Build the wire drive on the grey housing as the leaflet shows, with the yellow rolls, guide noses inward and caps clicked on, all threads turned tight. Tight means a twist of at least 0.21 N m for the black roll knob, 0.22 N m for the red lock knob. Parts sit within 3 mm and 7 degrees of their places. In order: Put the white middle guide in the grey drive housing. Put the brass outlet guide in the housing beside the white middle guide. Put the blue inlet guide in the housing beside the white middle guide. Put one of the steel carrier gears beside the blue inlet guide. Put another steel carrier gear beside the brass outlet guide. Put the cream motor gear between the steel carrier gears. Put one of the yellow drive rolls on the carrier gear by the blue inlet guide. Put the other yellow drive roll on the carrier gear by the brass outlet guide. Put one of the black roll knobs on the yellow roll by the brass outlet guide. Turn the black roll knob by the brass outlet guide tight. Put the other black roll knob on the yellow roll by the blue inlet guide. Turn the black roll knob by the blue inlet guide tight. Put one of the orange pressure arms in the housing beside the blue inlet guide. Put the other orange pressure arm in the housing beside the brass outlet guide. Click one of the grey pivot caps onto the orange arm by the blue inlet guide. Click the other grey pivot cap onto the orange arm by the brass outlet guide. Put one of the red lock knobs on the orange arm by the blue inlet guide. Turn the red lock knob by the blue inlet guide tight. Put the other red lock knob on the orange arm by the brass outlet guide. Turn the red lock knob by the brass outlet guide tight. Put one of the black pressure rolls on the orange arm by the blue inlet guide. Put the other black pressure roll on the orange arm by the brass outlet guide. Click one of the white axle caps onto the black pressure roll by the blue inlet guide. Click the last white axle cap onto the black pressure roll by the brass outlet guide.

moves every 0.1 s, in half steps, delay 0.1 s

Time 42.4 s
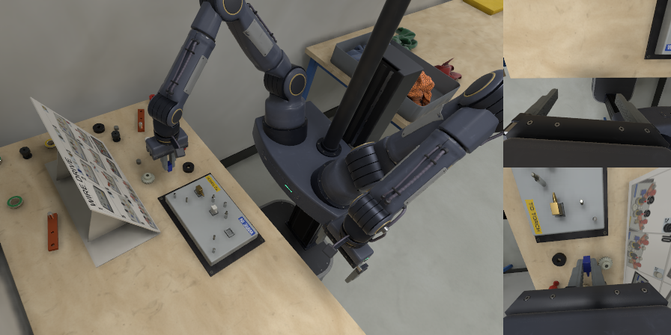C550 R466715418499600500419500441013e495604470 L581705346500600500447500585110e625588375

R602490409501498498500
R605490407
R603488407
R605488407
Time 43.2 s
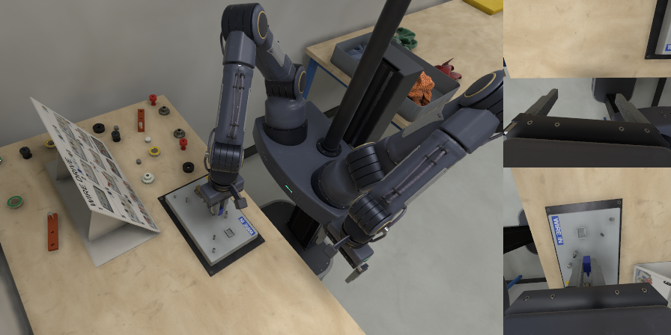C550 R507712380500600501420500440013e509604443 L582705346500600500447500585110e625588375

R540546467
R516546488
R505532497
hold
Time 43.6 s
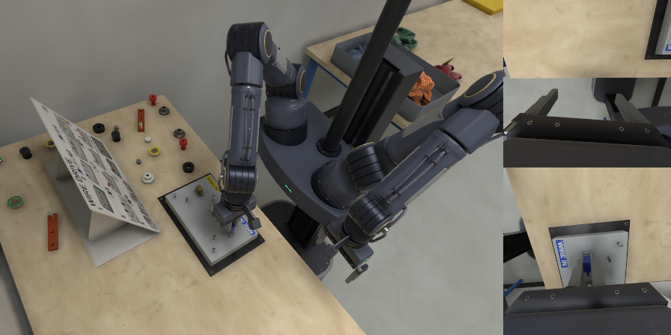C550 R514720373500600501420501440013e513610433 L582705346500600500447500585110e625588375

R499504504
hold
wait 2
R501498502
hold
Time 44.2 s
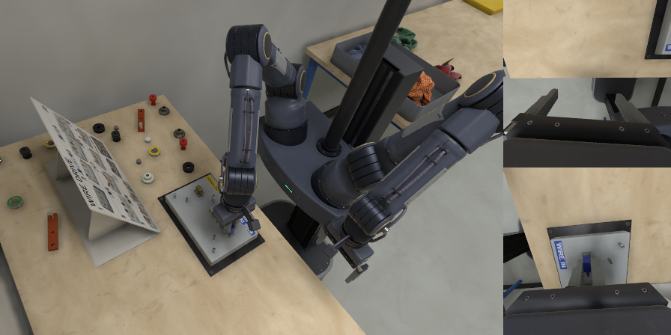C550 R514721373500600500420500440013e512611432 L582705346500600500447500585110e625588375

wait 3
R499500502
R499504504
R501508504
R501510504500498500500
R501510504
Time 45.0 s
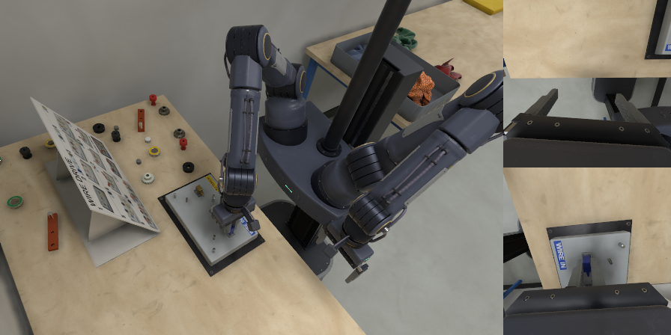C550 R514722374500600500420500440013e512611432 L582705346500600500447500585110e625588375

R499510502
R499510502
R499510502
R501506502
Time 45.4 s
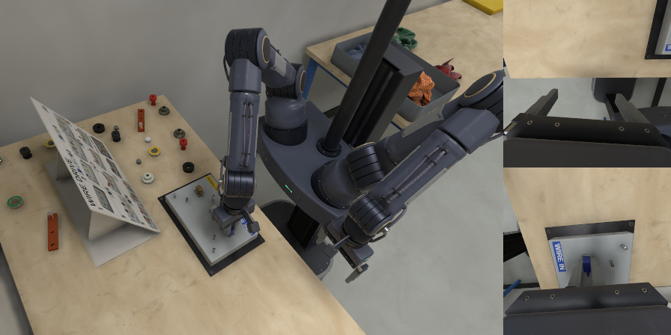C550 R514725374500600500421501439013e512612431 L582705346500600500447500585110e625588375

hold
hold
R501502504500500500510
R501502504500500500509
hold
